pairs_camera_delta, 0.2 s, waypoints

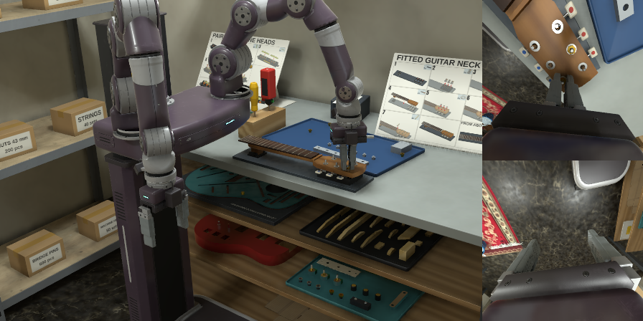R -171 162 1396, 5 92 39, 64 -33 70, 94. L 306 12 1749, 4 92 39, 100 -6 4, 12. Base. Camera 767, -5 -92 -39

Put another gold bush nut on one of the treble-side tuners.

R: position x=+0 y=+0 z=+0 rotation rx=+0.0 ry=+0.0 rz=+0.1 | L: position x=-1 y=-1 z=+1 rotation rx=+1.3 ry=+26.4 rz=+10.9 grip=-4 | base forward=+0 left=+0 turn_left=+0.0
